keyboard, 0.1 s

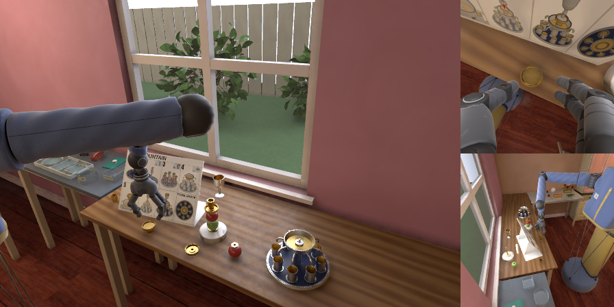R -377 797 1057, 1 100 0, 99 -1 -11, 70, tips 0 -47 177, 15 46 178, -15 46 178. Base. Camera 898, -2 44 90, 100 4 0

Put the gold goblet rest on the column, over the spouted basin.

> a3 f7 w1
